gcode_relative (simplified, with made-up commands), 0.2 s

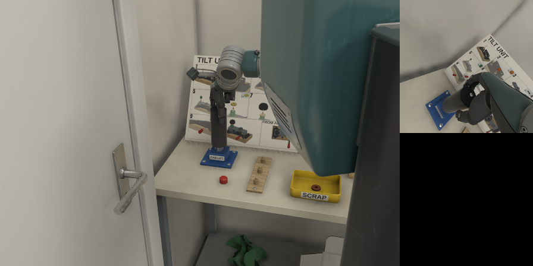R 669 69 159, 3 0 -100, 100 0 3, 55, tips 15 11 124, 24 82 126, 6 82 125, -10 42 57, -22 41 52. Base. Camera -420 279 666, 88 -12 -46, -16 -99 -4

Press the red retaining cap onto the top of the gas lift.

G91 G1 X0.0 Y0.0 Z0.0 A0.0 B0.0 C0.0 S66.2
M100 (index) 0.0 1.2 0.0
M100 (middle) 0.0 1.2 -0.1
M100 (ring) 0.1 -0.7 3.9
M100 (little) -0.8 -0.6 4.5
